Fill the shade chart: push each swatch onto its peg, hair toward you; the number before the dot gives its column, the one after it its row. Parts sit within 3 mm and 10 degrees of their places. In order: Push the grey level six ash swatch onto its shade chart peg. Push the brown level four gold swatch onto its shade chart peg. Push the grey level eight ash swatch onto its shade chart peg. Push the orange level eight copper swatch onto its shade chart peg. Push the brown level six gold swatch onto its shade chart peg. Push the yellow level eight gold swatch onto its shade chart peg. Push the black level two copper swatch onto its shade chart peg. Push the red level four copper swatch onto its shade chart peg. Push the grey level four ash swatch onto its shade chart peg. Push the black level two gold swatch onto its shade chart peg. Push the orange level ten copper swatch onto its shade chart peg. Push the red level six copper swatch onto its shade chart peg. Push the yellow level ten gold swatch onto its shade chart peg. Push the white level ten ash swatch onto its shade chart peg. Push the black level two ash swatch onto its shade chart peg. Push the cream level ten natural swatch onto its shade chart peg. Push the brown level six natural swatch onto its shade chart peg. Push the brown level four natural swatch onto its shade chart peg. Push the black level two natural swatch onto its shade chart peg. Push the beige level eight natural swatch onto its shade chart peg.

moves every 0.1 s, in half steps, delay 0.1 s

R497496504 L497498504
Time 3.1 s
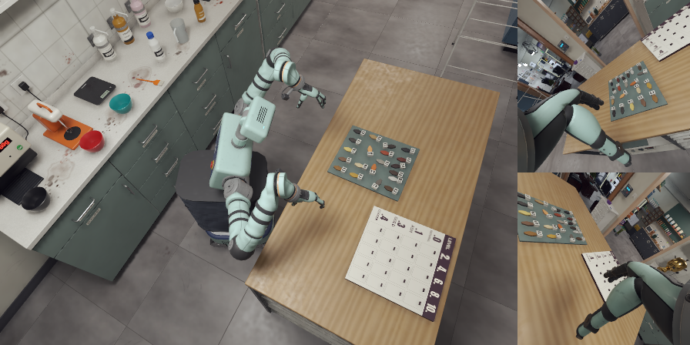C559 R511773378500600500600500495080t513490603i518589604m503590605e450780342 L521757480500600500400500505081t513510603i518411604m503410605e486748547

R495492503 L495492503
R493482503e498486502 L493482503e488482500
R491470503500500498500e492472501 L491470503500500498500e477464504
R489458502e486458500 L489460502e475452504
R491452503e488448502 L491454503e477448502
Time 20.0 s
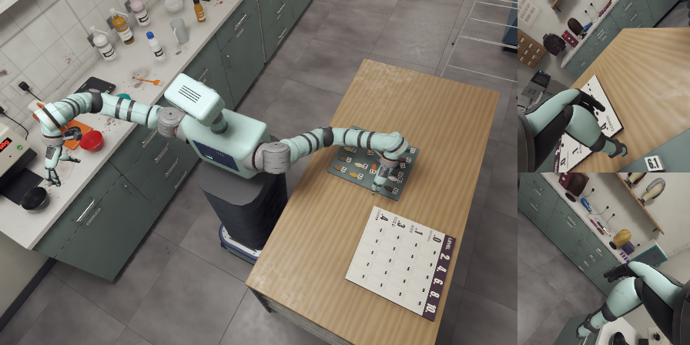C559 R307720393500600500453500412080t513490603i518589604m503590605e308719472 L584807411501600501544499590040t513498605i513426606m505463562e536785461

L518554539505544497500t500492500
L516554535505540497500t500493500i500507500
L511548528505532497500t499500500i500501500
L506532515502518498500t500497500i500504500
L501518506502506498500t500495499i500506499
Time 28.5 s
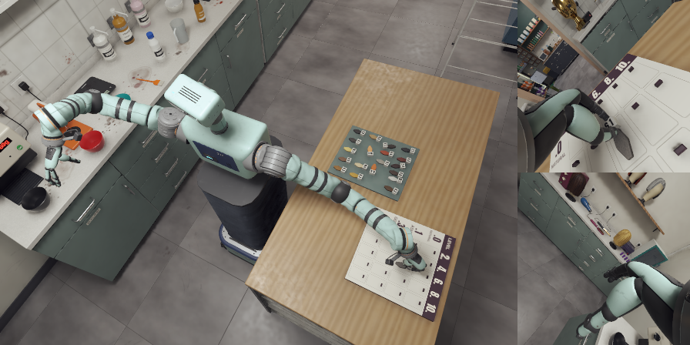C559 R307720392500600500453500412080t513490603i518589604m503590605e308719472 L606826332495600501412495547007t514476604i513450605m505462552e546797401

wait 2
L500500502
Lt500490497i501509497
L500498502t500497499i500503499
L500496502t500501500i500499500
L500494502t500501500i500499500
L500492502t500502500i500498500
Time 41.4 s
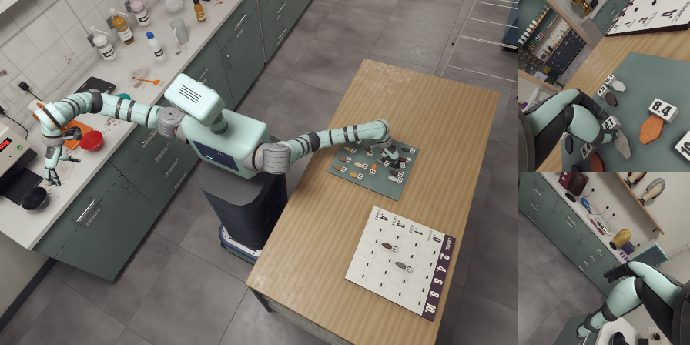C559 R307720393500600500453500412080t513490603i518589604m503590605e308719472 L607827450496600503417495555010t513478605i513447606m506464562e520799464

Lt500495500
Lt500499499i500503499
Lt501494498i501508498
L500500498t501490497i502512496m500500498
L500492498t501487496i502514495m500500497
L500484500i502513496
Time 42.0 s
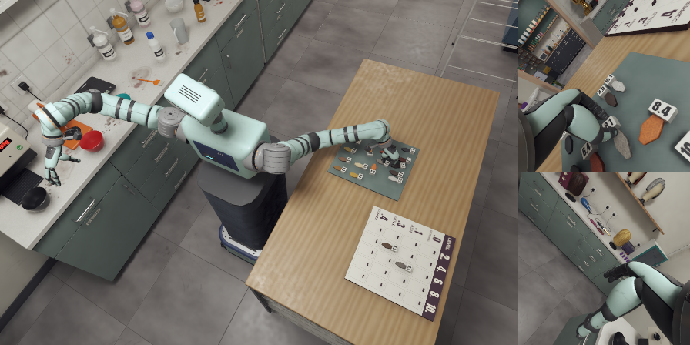C559 R307720393500600500453500412080t513490603i518589604m503590605e308719472 L607827449496600503417495555006t513475604i513449605m506464560e520798465

L500472498i502512496m500500497e506492503
L500460490e508490503
L499456459m500500497e510492500
L498460427e515496492
L497474400500498502500e517504483
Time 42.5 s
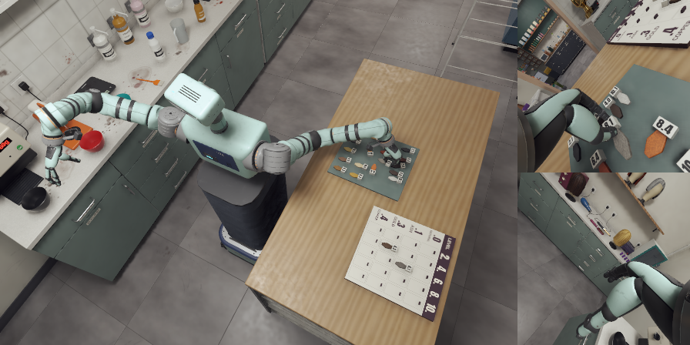C559 R307720393500600500453500412080t513490603i518589604m503590605e308719472 L606817441496600503417495555006t513475604i513449605m506464557e523797465

L496488382500496502500m500500497e521512471
L495494375e525516462
L495496375498498500500e528516456
L496498378498498500500e533514451
L496498378498498500500m500499499e536512445
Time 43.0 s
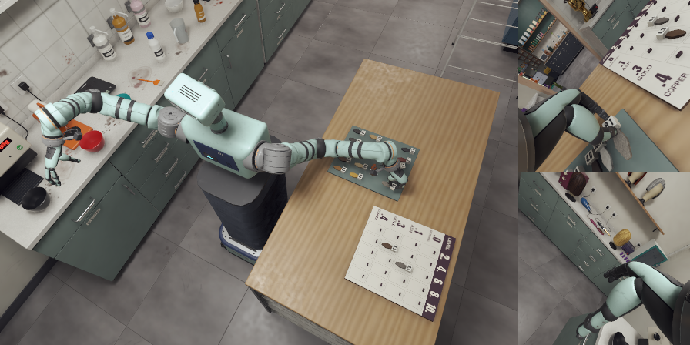C559 R307720393500600500453500412080t513490603i518589604m503590605e308719472 L604816408495600503415494553006t513475604i513449605m506464554e530800454

L494498377498498500500e537510437
L494498377498496502500e536508431
L494498377e537504427
L494496377498498500500e533502422
L494496377e530500416
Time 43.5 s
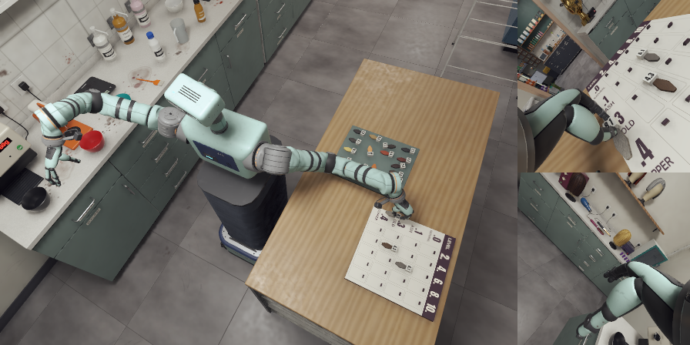C559 R307720393500600500453500412080t513490603i518589604m503590605e308719472 L602816374494600501414494551006t513475604i513449605m506463553e540802434

L496496378498498500500
L494496379498496500500
L494496379
L494500377498498500500
L494504381498498500500
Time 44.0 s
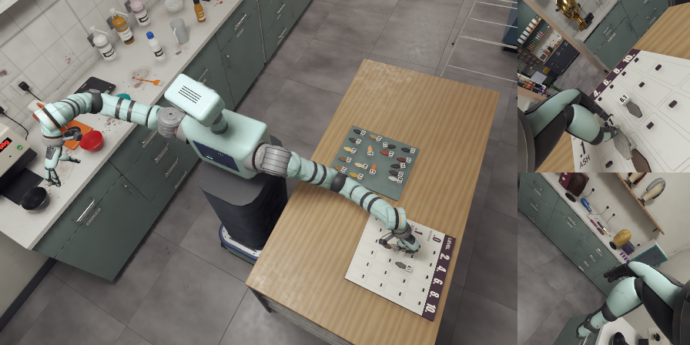C559 R307720392500600500453500412080t513490603i518589604m503590605e308719472 L601816340494600501413494548006t513475604i513449605m506463553e546798409

L495508396498498500500
L496512414498498500500
L497516447
L499516480
L501508496
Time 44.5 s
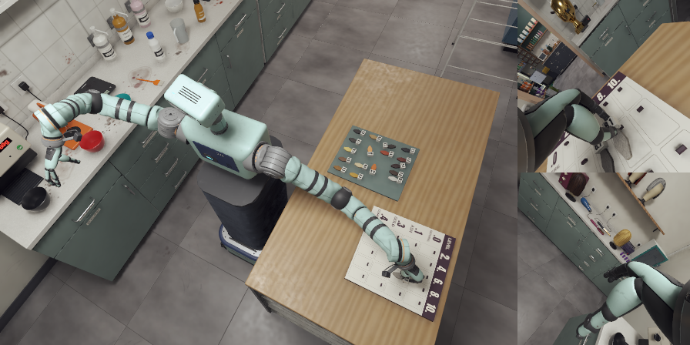C559 R307720392500600500453500412080t513490603i518589604m503590605e308719472 L600821320494600500412494547006t513475604i513449605m506463553e545794393

hold
hold
hold
hold
hold
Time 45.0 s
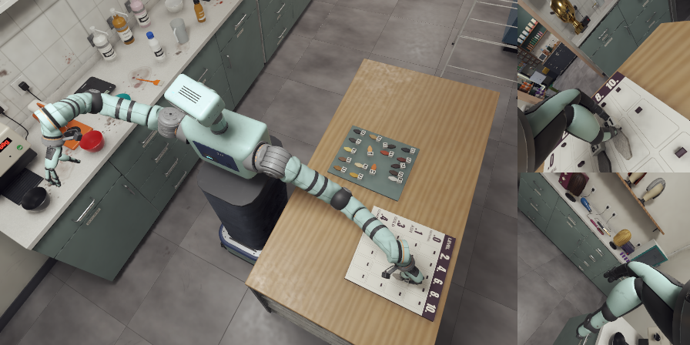C559 R307720392500600500453500412080t513490603i518589604m503590605e308719472 L600821320494600500412495547006t513475604i513449605m506463553e545794393

L499496506
L499496508
hold
hold
hold
L500502502500498500500
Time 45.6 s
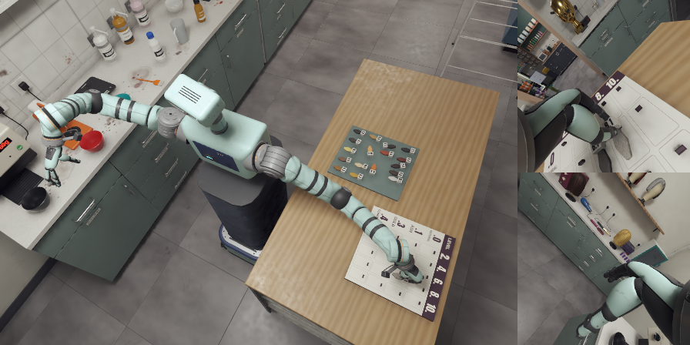C559 R307720392500600500453500412080t513490603i518589604m503590605e308719472 L600821320494600500412495547006t513475604i513449605m506463553e545795393

L500510502500496500500
L499514504
L499514504
L500512502
L500510502
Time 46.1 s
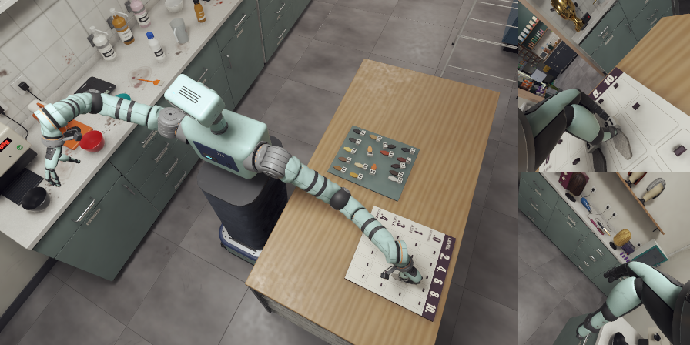C559 R307720392500600500453500412080t513490603i518589604m503590605e308719472 L600825320494600500411495545006t513475604i513449605m506463553e544796394

hold
L499500504
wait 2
L500498502t500491498i501510497
L500496502t500497499i500503499
L500494502t500501500i500499500
L500492502t500501500i500499500
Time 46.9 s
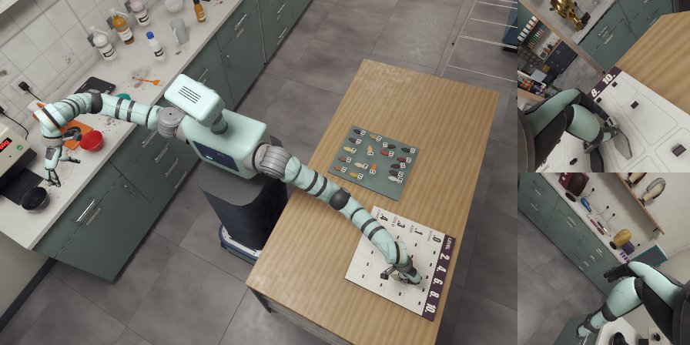C559 R307720392500600500453500412080t513490603i518589604m503590605e308719472 L599826320494600500411494545008t513476604i513448606m506463553e544796394

L499486504t500502500i500498500
L499480504t500502500i500498500
L499468508500502500500t500505500i500493500m500500501
L499460518500506500500t500510500i500489500m500502503
L495462552500518500500t500507500m500502506
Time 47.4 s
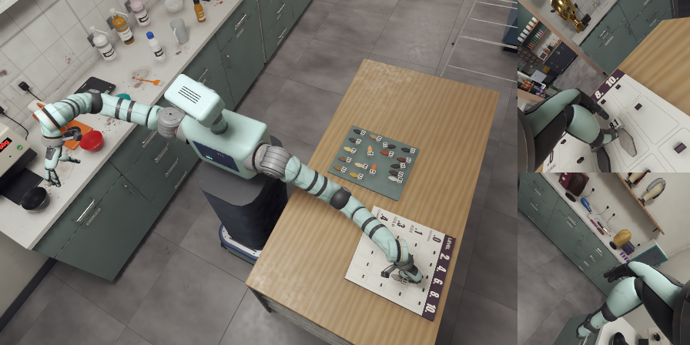C559 R307720392500600500453500412080t513490603i518589604m503590605e308719472 L599820322494600500412495547017t513481604i513441606m506463554e545795395

L491470590500532498500t500505500m500500507
L489480616500540500500m500500505
L487490626502544500500m499499504
L487496628502544500500
L487498628500546500500
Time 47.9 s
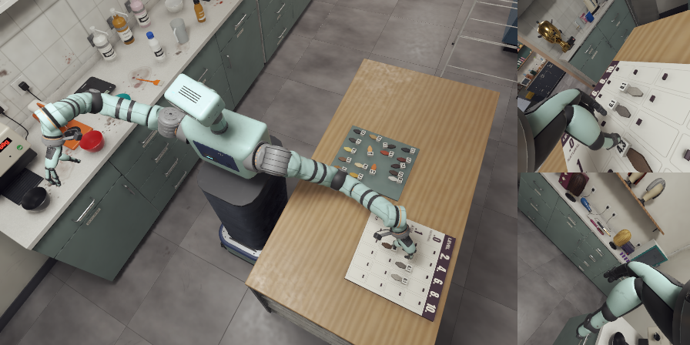C559 R307720393500600500453500412080t513490603i518589604m503590605e308719472 L597816352496600503434495575024t512486604i513435606m505464562e545799423

L487498628500546502500e474502597
L487498628502546502500e471496586
L487498626502546500500e472490581
L487498628502546500500e473482579
L487498628502546500500e474478573
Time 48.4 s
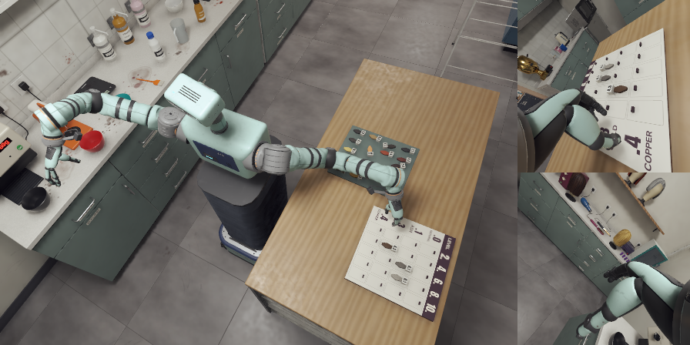C559 R307720393500600500453500412080t513490603i518589604m503590605e308719472 L594816386498600504472495596024t512486604i513435606m505463562e537798447

L487498626500544500500e475474565
L487500626500544502500e478472557
L487500626502546502500e481466554
L487502626502546500500e486464548
L487506624502544500500e485464542
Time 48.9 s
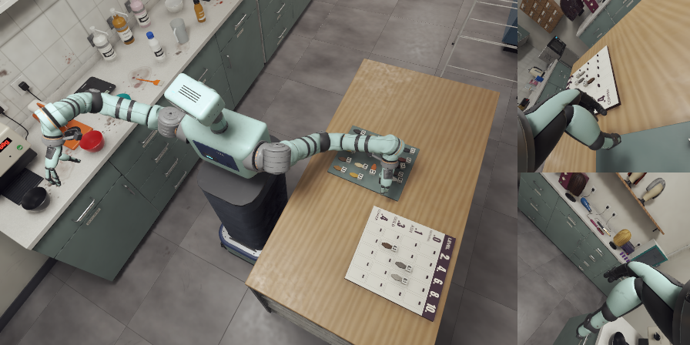C559 R307720393500600500453500412080t513490603i518589604m503590605e308719472 L591816420501600505514495599024t512486604i513435606m505463562e531790463

L488514607500538500500e491470531
L489520587500532500500e495480519
L493520554502520500500
L498518522502510500500
L499510506
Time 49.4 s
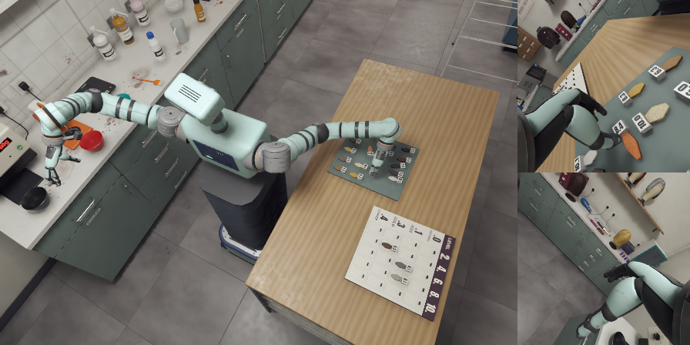C559 R307720393500600500453500412080t513490603i518589604m503590605e308719472 L589821440502600504538495592024t512486604i513435606m505463562e529787467

hold
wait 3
L500498498
L501498496
L501498496
hold
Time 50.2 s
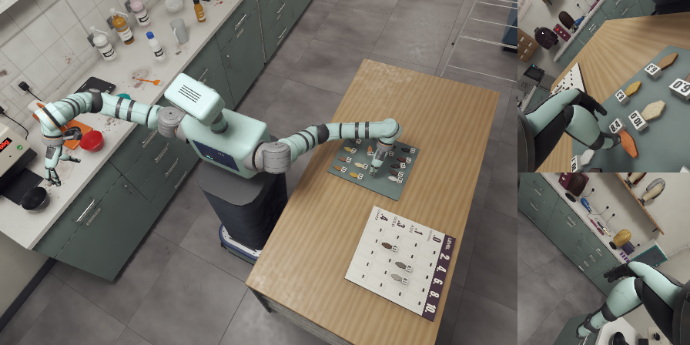C559 R307720393500600500453500412080t513490603i518589604m503590605e308719472 L589822440502600505538495592024t512486604i513435606m505463562e529787467

L500498498
hold
L500500500t500497500i500503500
L500510500t500495500i500506500
L500518498
L500520498t500496500i500506500
L500518500t500496500i500506500
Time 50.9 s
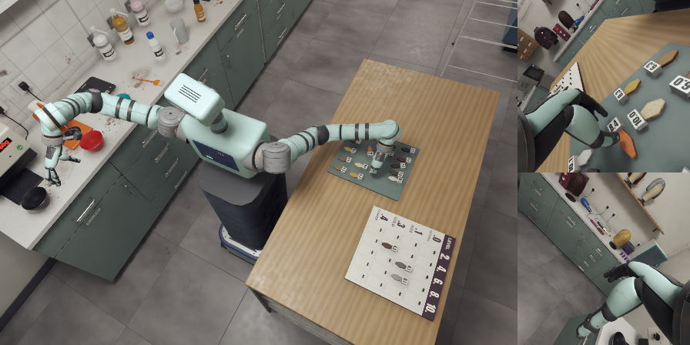C559 R307720393500600500453500412080t513490603i518589604m503590605e308719472 L589825439502600504538495592018t513482604i513440606m505463562e529789466

L500510500i500506500
L500504500t500496500i500506500
Lt500496500i500506500
Lt500496500i500507500
Lt500495500i500502499
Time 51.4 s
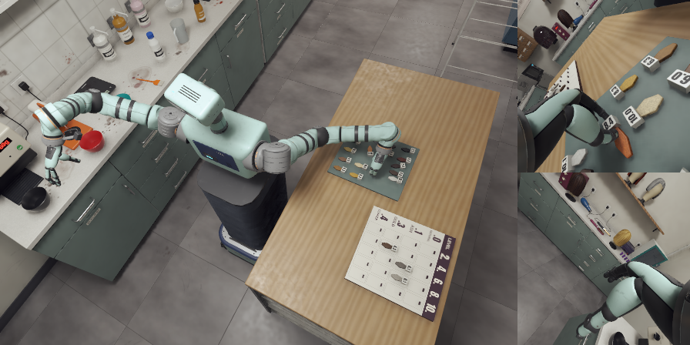C559 R307720393500600500453500412080t513490603i518589604m503590605e308719472 L589827440502600505538495592010t513478605i513447606m505463562e529790465

Lt500495500
Lt500496499i501508498
L500500498t501492498i502513497m501500497
Lt501488496i503517495
L500492500
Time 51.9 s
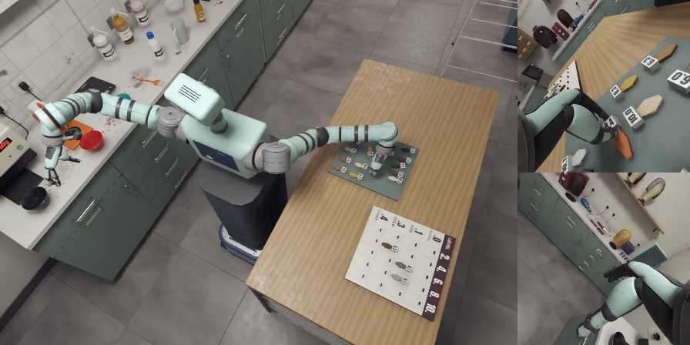C559 R307720393500600500453500412080t513490603i518589604m503590605e308719472 L589827439502600505538495592007t513476605i513450606m505463561e529790465

L500484500m500500497
L501472496500498500500i502513495
L504462488500496500500m500500497
L519458459500488502500e518488491
L533460426500480502500m500500497e533498471
